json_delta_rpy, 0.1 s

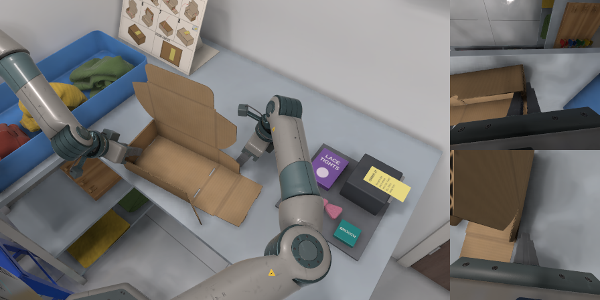R 702 -164 26, -15 37 -92, 99 9 -12, 0. L 560 131 33, 57 3 -82, -4 100 0, 8. Base. Camera 230 -439 828, 49 34 -81, 54 -84 -3

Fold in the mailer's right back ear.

{"right": {"position": {"x": -14.6, "y": 1.3, "z": 0.6}, "rotation": {"roll": 1.0, "pitch": -2.8, "yaw": -1.3}}, "left": {"position": {"x": -0.2, "y": -0.6, "z": 0.3}, "grip": 0.00}}
